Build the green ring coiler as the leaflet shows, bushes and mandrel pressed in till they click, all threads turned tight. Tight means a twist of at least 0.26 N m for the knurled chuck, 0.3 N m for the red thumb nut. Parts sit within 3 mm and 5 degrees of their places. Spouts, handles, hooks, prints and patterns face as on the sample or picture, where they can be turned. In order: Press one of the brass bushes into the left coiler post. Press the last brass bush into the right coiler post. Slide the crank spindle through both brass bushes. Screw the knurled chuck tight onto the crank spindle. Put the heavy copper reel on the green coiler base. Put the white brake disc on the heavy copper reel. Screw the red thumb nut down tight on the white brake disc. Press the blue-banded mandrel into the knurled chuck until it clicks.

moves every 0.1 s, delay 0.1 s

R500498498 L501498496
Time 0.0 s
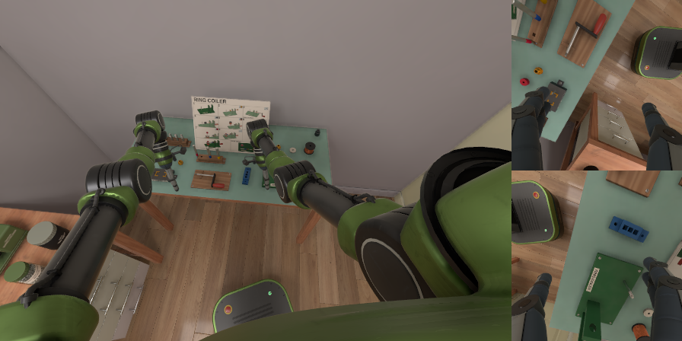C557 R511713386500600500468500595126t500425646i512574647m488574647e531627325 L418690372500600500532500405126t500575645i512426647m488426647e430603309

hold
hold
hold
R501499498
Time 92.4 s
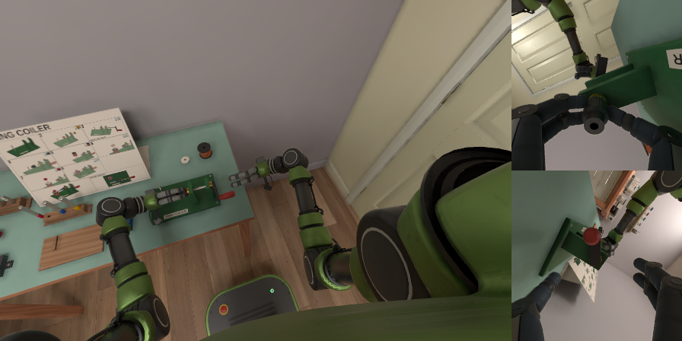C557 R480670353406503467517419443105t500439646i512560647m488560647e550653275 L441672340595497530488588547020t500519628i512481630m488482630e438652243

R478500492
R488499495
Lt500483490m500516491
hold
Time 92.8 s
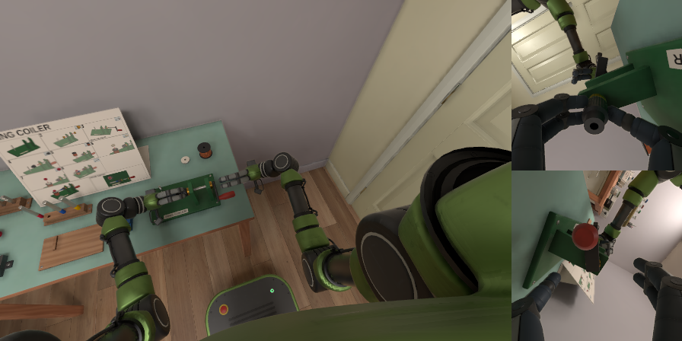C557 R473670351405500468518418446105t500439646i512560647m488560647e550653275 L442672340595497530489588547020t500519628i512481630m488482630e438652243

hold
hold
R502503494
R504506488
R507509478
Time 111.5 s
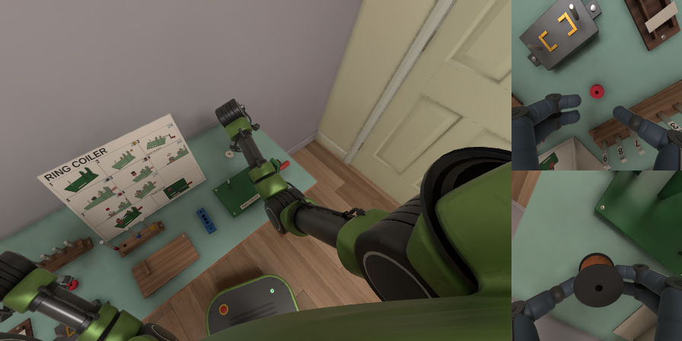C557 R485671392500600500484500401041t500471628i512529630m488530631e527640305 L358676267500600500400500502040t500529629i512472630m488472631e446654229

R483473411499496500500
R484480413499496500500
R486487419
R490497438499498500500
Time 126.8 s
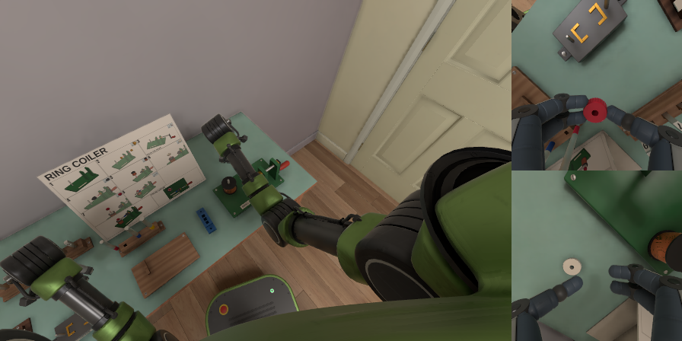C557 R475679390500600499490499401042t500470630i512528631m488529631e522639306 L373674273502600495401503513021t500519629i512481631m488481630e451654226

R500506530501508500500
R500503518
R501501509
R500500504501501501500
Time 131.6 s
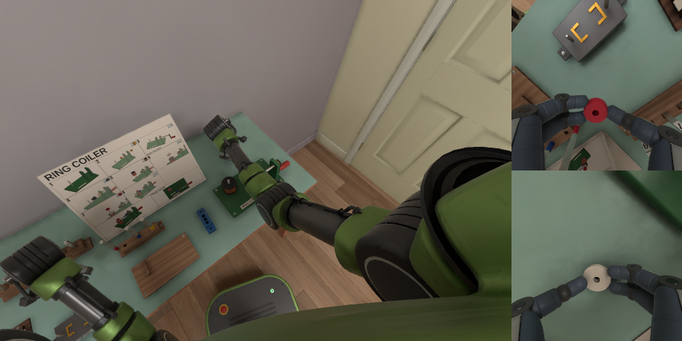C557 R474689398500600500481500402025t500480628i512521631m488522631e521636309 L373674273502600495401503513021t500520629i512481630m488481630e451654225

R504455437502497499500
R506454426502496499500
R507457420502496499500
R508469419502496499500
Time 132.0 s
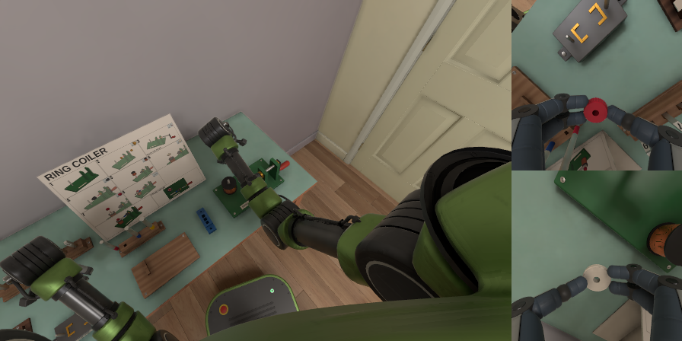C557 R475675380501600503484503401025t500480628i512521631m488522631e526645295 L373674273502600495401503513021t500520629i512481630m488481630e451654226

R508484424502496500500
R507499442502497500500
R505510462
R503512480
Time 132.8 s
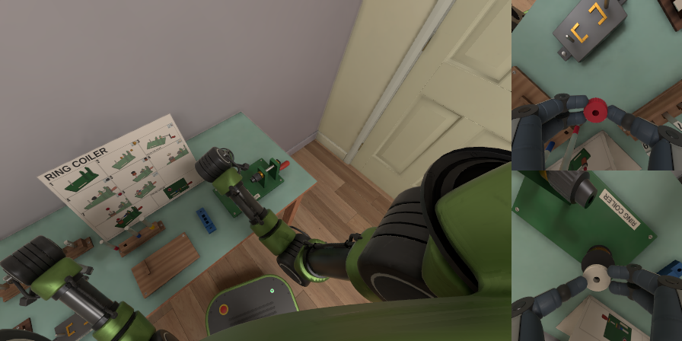C557 R477673355501600507489507401025t500480628i512521631m488522631e535651280 L373674273502600495401503513021t500520629i512481630m488481630e451654226

hold
hold
hold
R501501500
R501503499
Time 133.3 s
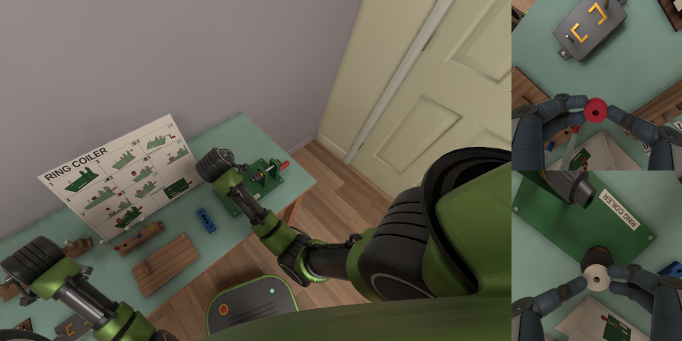C557 R478674355501600507489507401025t500480628i512521631m488522631e535651280 L373674273502600495401503513021t500520629i512481630m488481630e451654226

R501505499
R501506499
R501506499
R501506500
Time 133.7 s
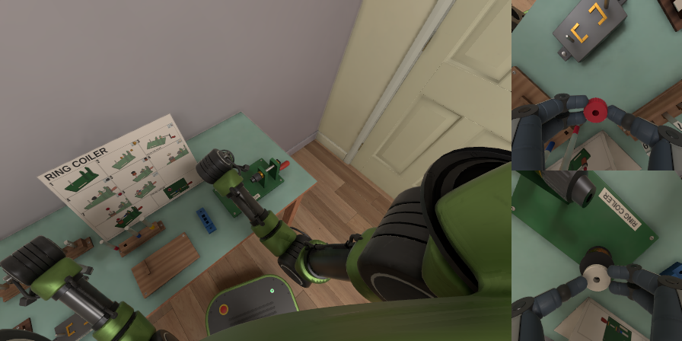C557 R478675355501600507489507401025t500480628i512521631m488522630e535651280 L373674273502600495401503513021t500520629i512481630m488481630e451654226

R501506500
R501506500
R501507499
R501507499
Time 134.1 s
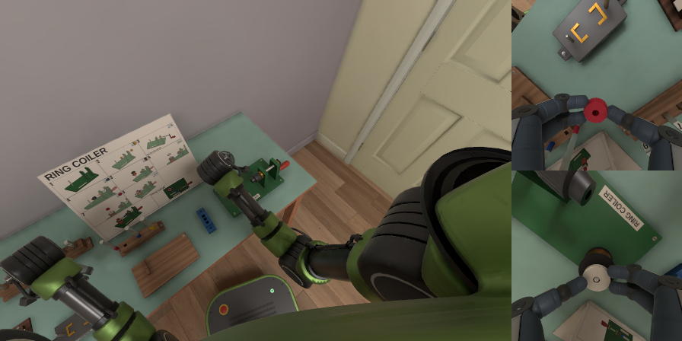C557 R478677355501600507489507401025t500480628i512521631m488522630e536651279 L373674273502600495401503513021t500520629i512481630m488481630e451654226

R501507499
R501506499t500508496i500494498
R501506499
R501506499
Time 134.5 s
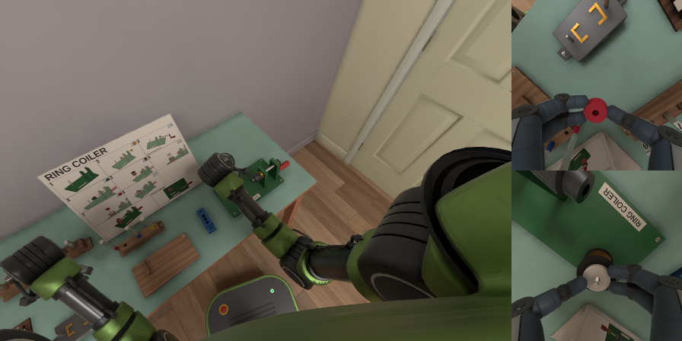C557 R478680355501600507489507401025t500480628i512521631m488522631e536652279 L373674273502600495401503513021t500520629i512481630m488481630e451654226

R501506499
hold
R501499499
hold
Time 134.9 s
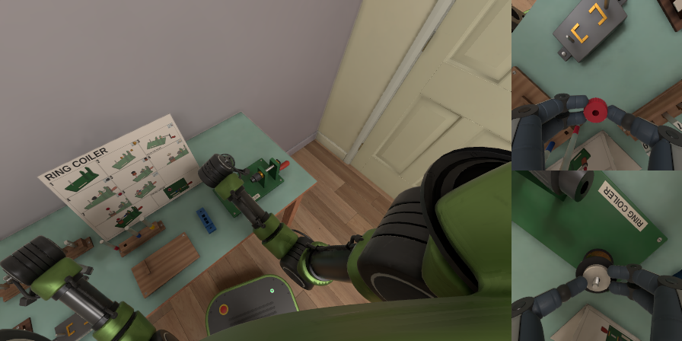C557 R478680355501600507489507401025t500480628i512521631m488522631e536652279 L373674274502600496401503513021t500520629i512481630m488481630e451654226

hold
hold
hold
hold
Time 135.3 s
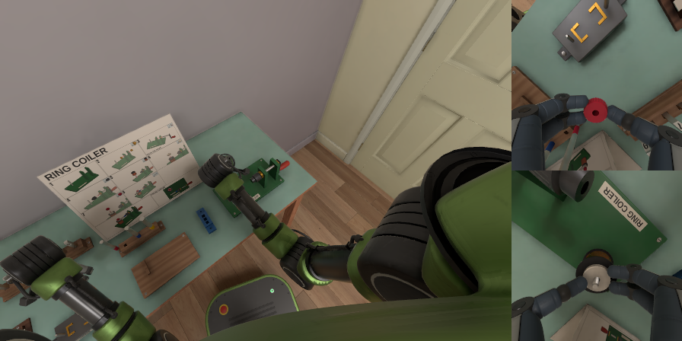C557 R478680355501600507489507401025t500480628i512521631m488522631e536652278 L373674273502600495401503513021t500520629i512481630m488481630e451654226

Rt500506497i500496498m500496498 L510494502500501500500
Rt500502500i500499500m500499500 L522488505499502500500
Rt500499500i500501500m500501500 L541480512498504500500
R501498499t500497500i500503500m500503500 L557474518497506500500
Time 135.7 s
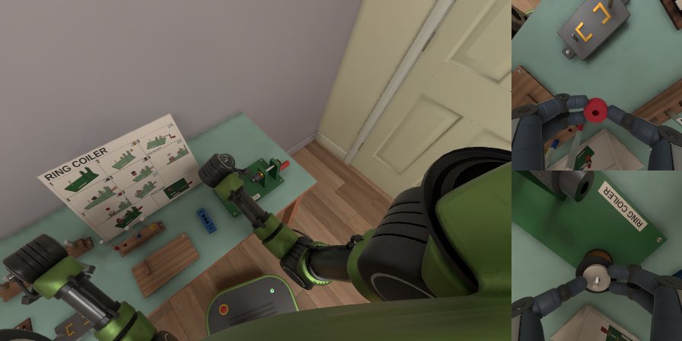C557 R478680355501600507489507401026t500479628i512522631m488523631e537652278 L378671275502600494401503515021t500520629i512481630m488481630e452654224

R502489499t500496500i500504500m500504500 L570471527497508500500
R505479498t500495500i500505500 L576473535498510499500
R518472491501501501500t500496501 L578480543499512499500
R535471482501501502500t500497501m500501500 L577488550500513498500
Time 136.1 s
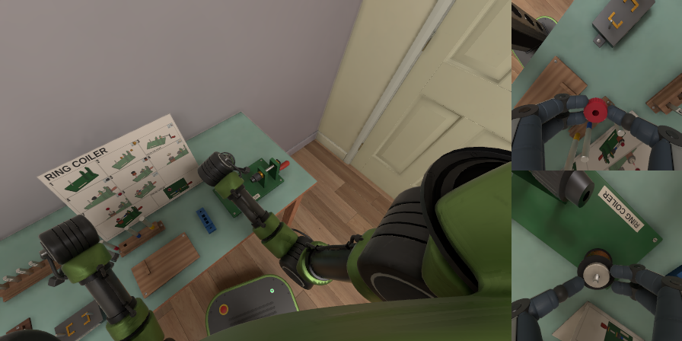C557 R480674354500600507489507401036t500474629i512527631m488526631e536652279 L402663287500600492404503526021t500520629i512481630m488481630e451654222

R554470472501502503500t500498501 L575495555501513498500
R569469467501502504500 L574500559502513498500
R579468469501503503500 L573504561503513498500
R584468476501505502500 L571506563503513498500
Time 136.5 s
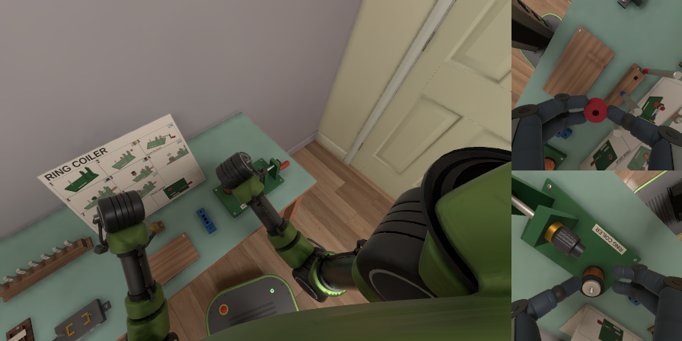C557 R500665345496600509486508401037t500473629i512527631m488527631e548654269 L424663305500600493408503540021t500520629i512481630m488481630e448654229

R586471494500507500500 L570508564503513497500
R584476513498508499500 L569509565503512497500
R576483534495509497500 L569509565503512497500
R565489548493509497500 L569509566502511497500
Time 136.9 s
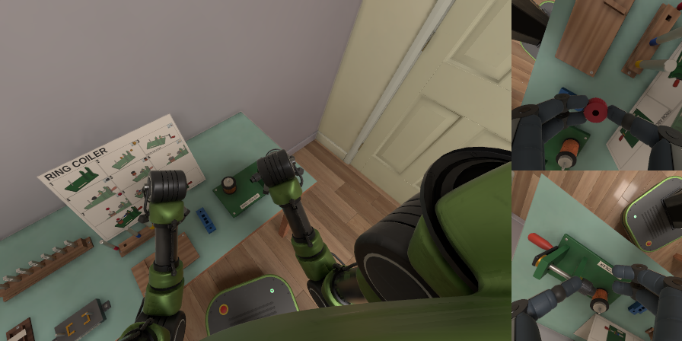C557 R525658349497600506478506403037t500473629i512527631m488527631e552654264 L445665325502600495414504551021t500520629i512481630m488481630e449653243

R550494549493508497500 L569508565502511498500
R536497542494506497500 L569508565502511498500
R522498526 L567508562502511498500
L562508557502510497500
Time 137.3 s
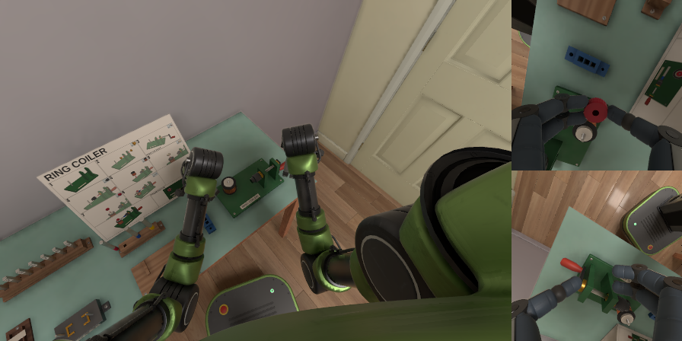C557 R536657360500600500472500404038t500473629i512527631m488527631e549653277 L464668342502600496420504560021t500520629i512481630m488481630e456649258

L548510544502508498500
L533512530
L517511516501503499500
L508507508
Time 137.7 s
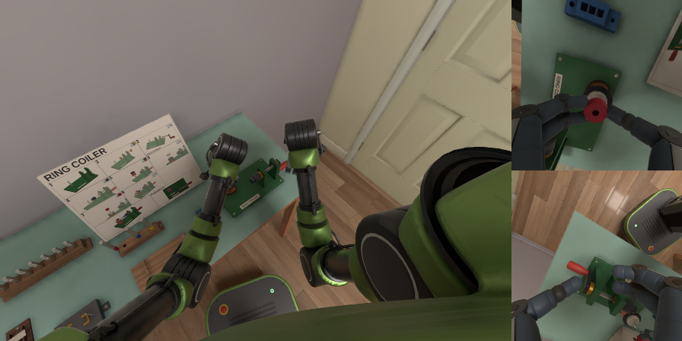C557 R537657362500600500472500404038t500473629i512527631m488527631e548653278 L476672354503600496424505565021t500520629i512481630m488481630e461644268

R499499499 L503503503
L501501501501500499500i500508495m500506497
hold
hold
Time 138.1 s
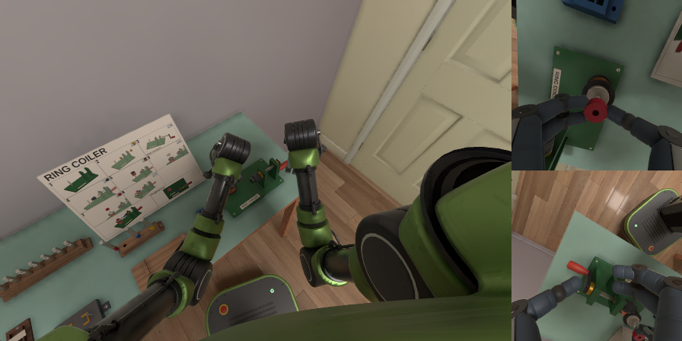C557 R537657362500600500472500404038t500473629i512527631m488527631e548653278 L477673355504600497425505566021t500520629i512481630m488481630e461644268

hold
hold
hold
R498499499 L499499498
L498499498
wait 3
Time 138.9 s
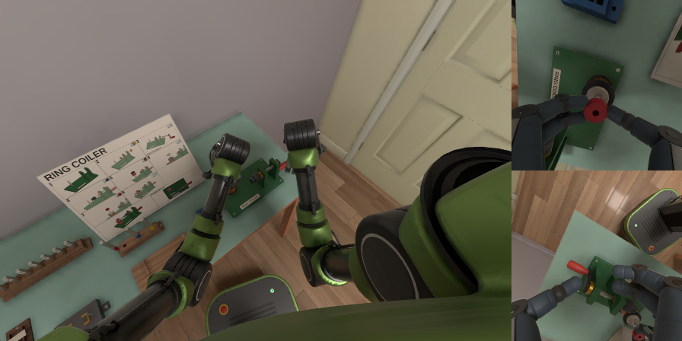C557 R537657362500600500472500404038t500473629i512527631m488527631e548653278 L477673355504600497425505566021t500520629i512481630m488481630e461644268

hold
L499500499
L499502499
L498504499501500501500
L498505499
L499505499
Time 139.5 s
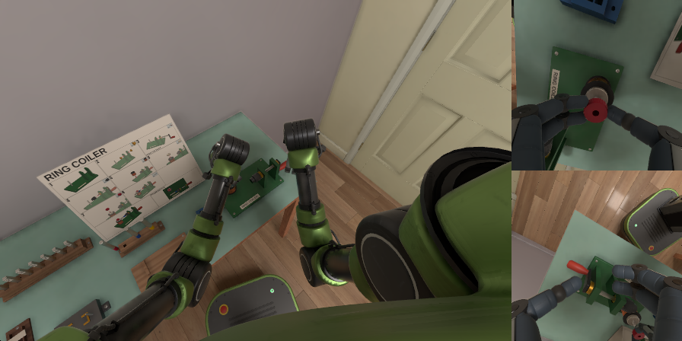C557 R537657362500600500472500404038t500473629i512527631m488527631e548653278 L476674355504600498425504566021t500520629i512481630m488481630e461645267

L499506499500500500500
L500506499
L500506499
L500499499
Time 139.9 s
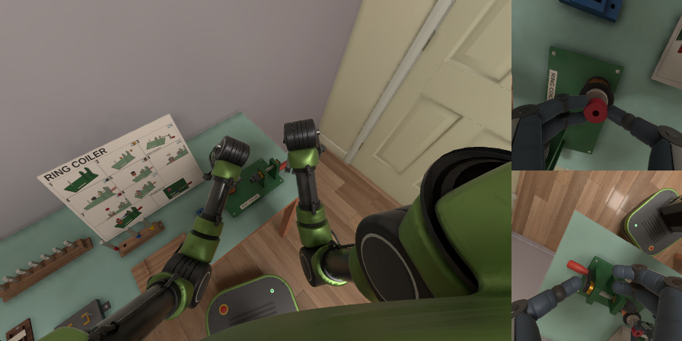C557 R537657362500600500472500404038t500473629i512527631m488527631e548653278 L476675355504600498425504566021t500520629i512481630m488481630e461645267

hold
hold
L499498499
hold
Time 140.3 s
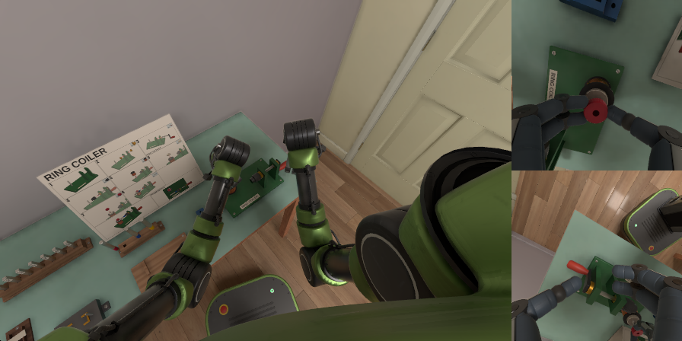C557 R537657362500600500472500404038t500473629i512527631m488527631e548653278 L476675355504600497425505566021t500520629i512481630m488482629e461645267

hold
L499499498500508500500
L500499499500516500500
L500499499500523500500
L500500499501526500500
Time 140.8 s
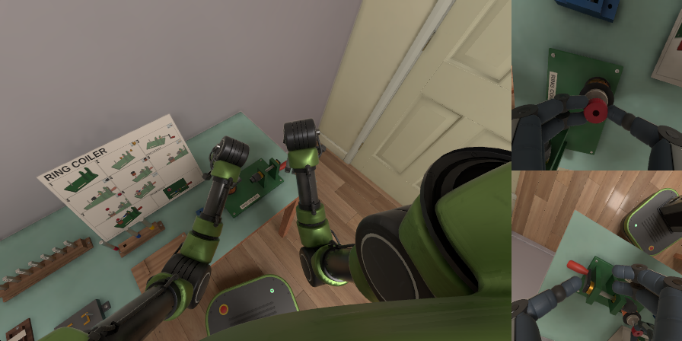C557 R537657362500600500472500404038t500473629i512527631m488527631e548653278 L476675355503600497431505572021t500520629i512481630m488482629e460645266

L500500499501527500500t500493497m500505499
L500499499501527500500
L499500499500526500500
L499500499500525499500
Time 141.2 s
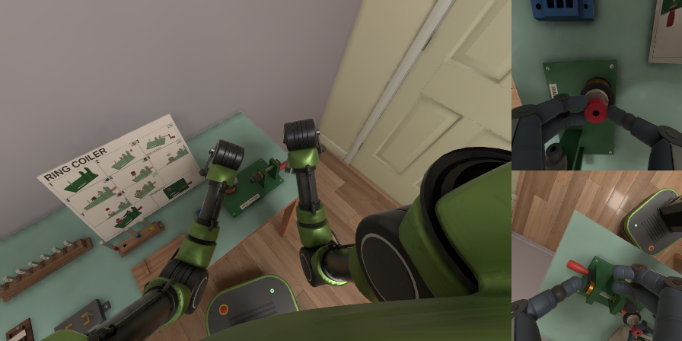C557 R537657362500600500472500404038t500473629i512527631m488527631e548653278 L477675355502600496458504590021t500520629i512482630m488482630e459647263

L499500500500518499500
hold
hold
hold
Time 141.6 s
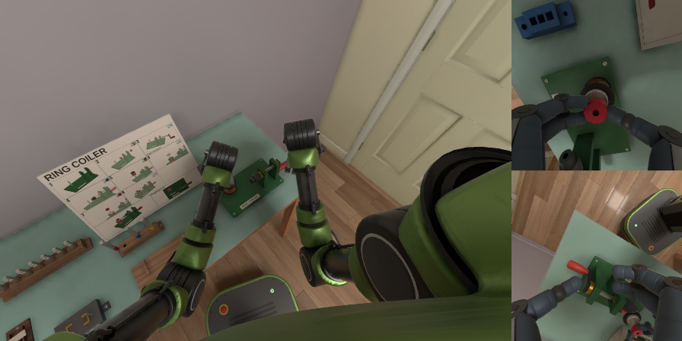C557 R537657362500600500472500404038t500473629i512527631m488527631e548653278 L476675355502600496472505596021t500520629i512482630m488482630e457647262

hold
hold
L500499498
L500498498501497500500
L500498498501493501500
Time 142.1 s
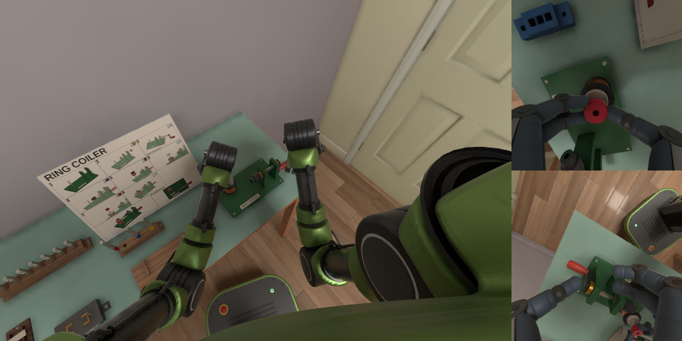C557 R537657362500600500472500404038t500473629i512527631m488527631e548653278 L476675355502600496472505596021t500520629i512482630m488482630e457647262

L500498499501487501500
L500498499500482501500
L500498499500478501500
L500498499500476501500
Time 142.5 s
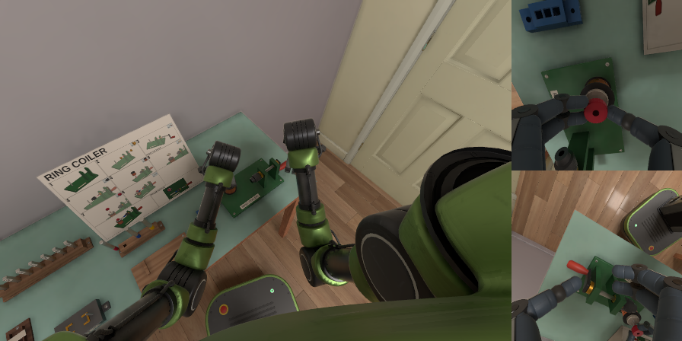C557 R537657362500600500472500404038t500473629i512527631m488527631e548653278 L477675355502600497457504590021t500520629i512482630m488482630e459647263

L500499499501475501500
L500499499501476501500
L500500498501478501500
L500500498500481501500
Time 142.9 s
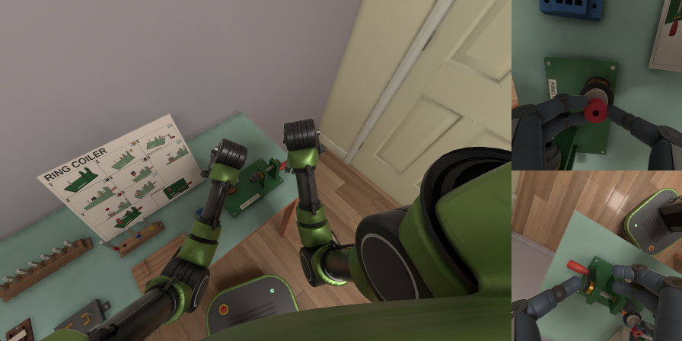C557 R537657362500600500472500404038t500473629i512527631m488527631e548653278 L477675355502600498435503576021t500520629i512482630m488482630e460646265

L500501499500486500500
L500503499
L500505499500496500500
L500506499
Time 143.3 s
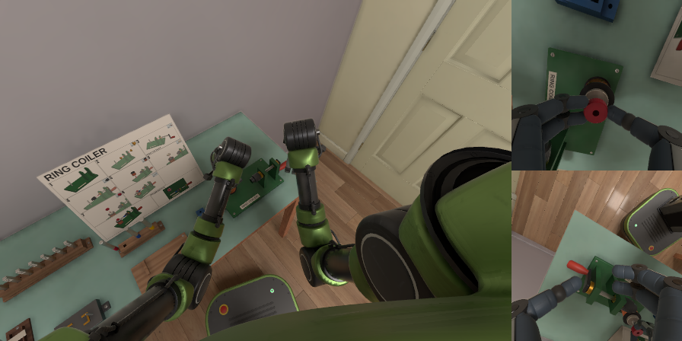C557 R537657362500600500472500404038t500473629i512527631m488527631e548653278 L477676355502600498426503567021t500520629i512482630m488482630e461645266

L500506499
L500507499
L499507499
L499506499500504500500t500492496i500507497
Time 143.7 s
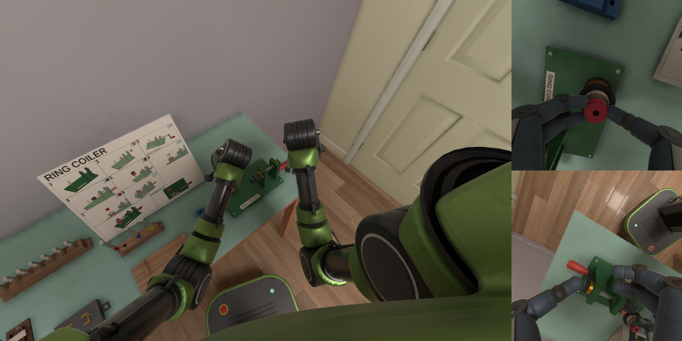C557 R537657362500600500472500404038t500473629i512527631m488527631e548653278 L477678355502600498426502567021t500520629i512481629m488482630e461645266

L499499499500500500500
L499500498
hold
hold
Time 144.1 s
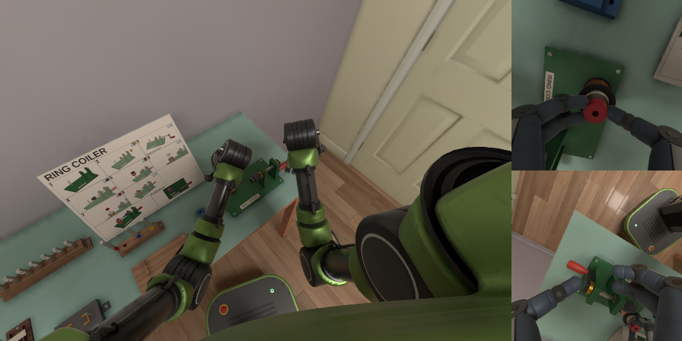C557 R536657362500600500472500404038t500473629i512527631m488527631e548653278 L477678355502600498426502567021t500519629i512481629m488482630e461645266

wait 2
L499501497500508500500
L499501497500516500500
L499501497500523500500
L499501497500526500500
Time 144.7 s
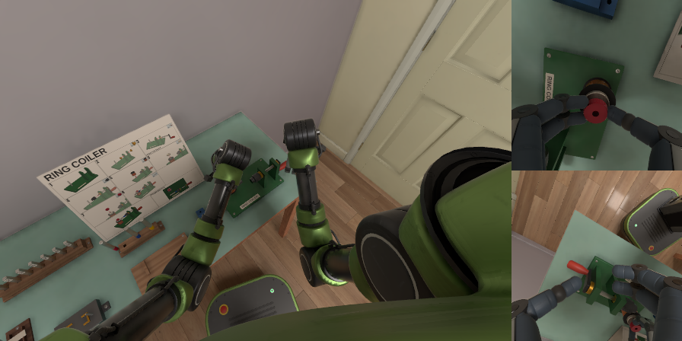C557 R536657362500600500472500404038t500473629i512527631m488527631e548653278 L477678355501600498432503573020t500520629i512482629m488482630e460646264

L499501497501527500500
L499501497501526500500
L499501497501519500500
hold
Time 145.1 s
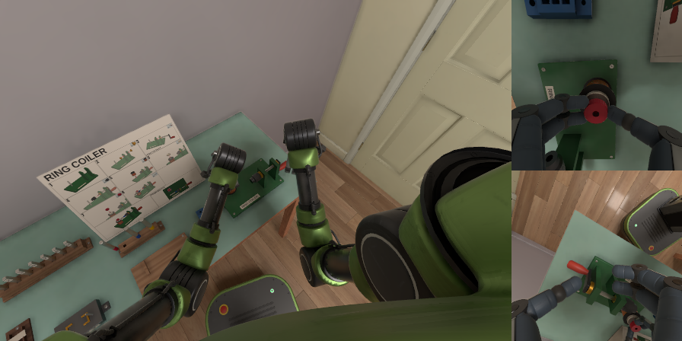C557 R536657362500600500472500404038t500473629i512527631m488527631e548653278 L477678355501600498455502589021t500520629i512482629m488482630e458647262

hold
hold
hold
L499499499
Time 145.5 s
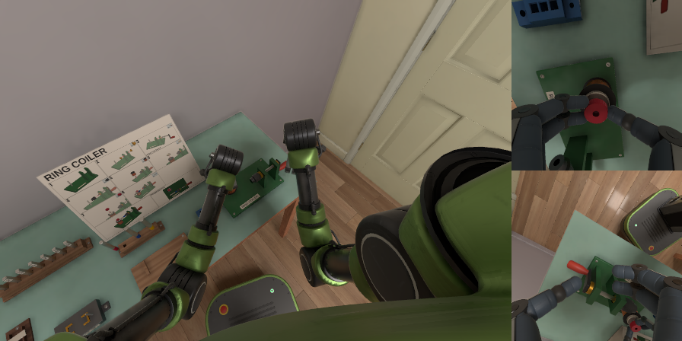C557 R536657362500600500472500404038t500473629i512527631m488527631e548653278 L477678355500600498460502592021t500520629i512482629m488482630e458647261

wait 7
Li500506498
L499500498t500496499i500503499m500502499
L499500497t500501500i500499500m500500501
Lt500502500i500498500m500498500
L499500496t500503500i500497500m500497500
L500499495t500503500i500496500m500496500
L502497493t500508500i500491500m500491500
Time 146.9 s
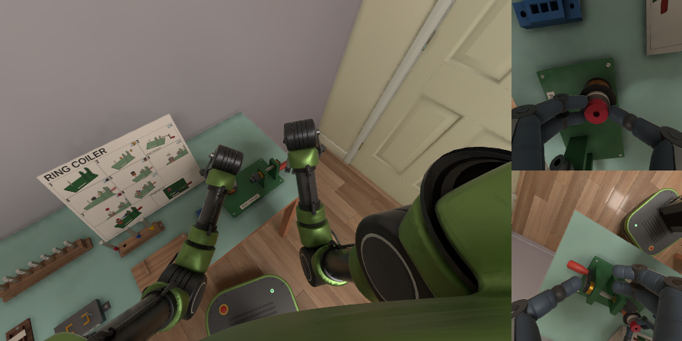C557 R537657362500600500472500404038t500473629i512527631m488527631e548653278 L477678355500600498460502592026t500523629i512479630m488480631e458648261

L505497492t500515505i500487505m500486504
L507497492t500516505
L510498491t500507503
L513499490t500501500i500497501
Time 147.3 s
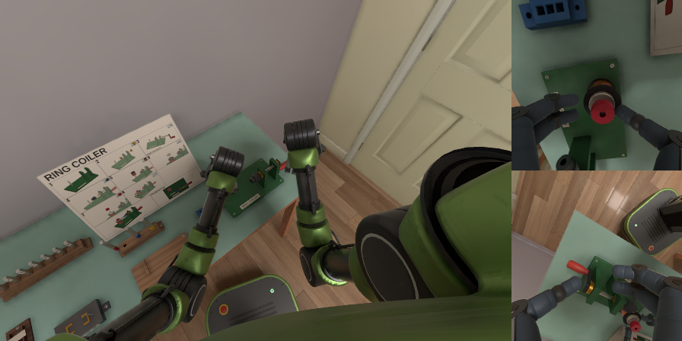C557 R537657362500600500472500404038t500473629i512527631m488527631e548653278 L478677353500600498461502592054t500538634i512467634m488467634e459648260

L516499490t500497499
L517500491
L517500488t500495499
L514500483t500493499
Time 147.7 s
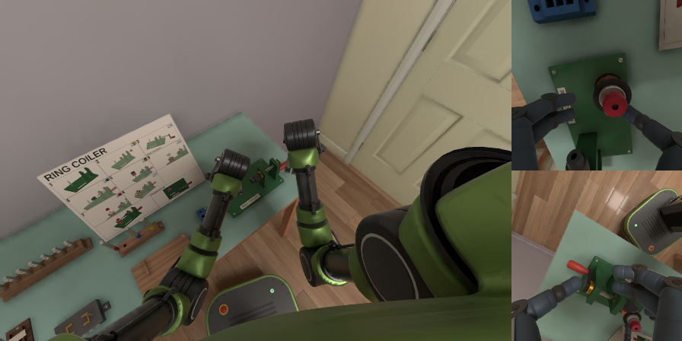C557 R537657362500600500472500404038t500473629i512527631m488527631e548653278 L483677350501600498461502592058t500541634i512466635m488465635e460648258

L508500478t500492499
L500500476499500500500t500491499
L492500477
L485500480t500495499
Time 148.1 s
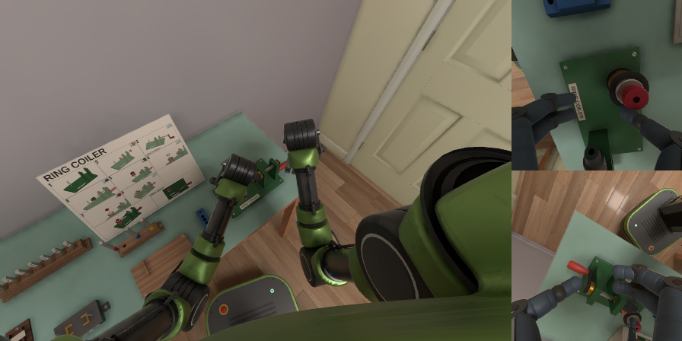C557 R536657362500600500472500404038t500473629i512527631m488527631e548653278 L485677344500600498462502592050t500533633i512465635m488465635e459650254

L480501485t500499500
L477501492
L478501500t500503501
L479500506t500505501
